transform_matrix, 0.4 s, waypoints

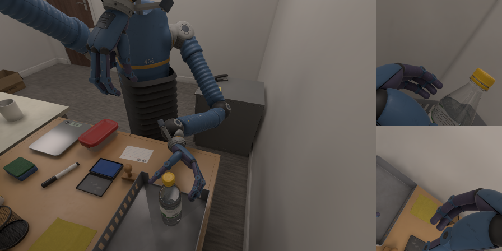R 699 -240 402, -7 7 -100, 55 -83 -10, 54, tips 15 7 144, 24 76 142, 6 76 143, -9 32 70. L 862 -195 136, 63 -75 -19, -77 -64 -5, 113, tips 15 26 139, 23 -102 142, 6 -102 142, -10 -102 138. Camera 1141 -300 609, -68 38 -63, 47 88 2
right matrix: 0.830 0.554 -0.068 0.699 0.558 -0.827 0.071 -0.240 -0.017 -0.097 -0.995 0.402; gripper: 0.054; thumb: 0.015 0.007 0.144; index: 0.024 0.076 0.142; middle: 0.006 0.076 0.143; ring: -0.009 0.032 0.070
left matrix: 0.086 -0.769 0.633 0.862 -0.180 -0.637 -0.750 -0.195 0.980 -0.050 -0.193 0.136; gripper: 0.113; thumb: 0.015 0.026 0.139; index: 0.023 -0.102 0.142; middle: 0.006 -0.102 0.142; ring: -0.010 -0.102 0.138

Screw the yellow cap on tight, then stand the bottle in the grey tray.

right matrix: 0.830 0.554 -0.069 0.700 0.558 -0.827 0.071 -0.240 -0.017 -0.097 -0.995 0.402; gripper: 0.055; thumb: 0.015 0.006 0.143
left matrix: 0.088 -0.769 0.633 0.826 -0.183 -0.637 -0.748 -0.146 0.979 -0.050 -0.197 0.178; gripper: 0.109; thumb: 0.015 0.022 0.140; ring: -0.011 -0.102 0.137
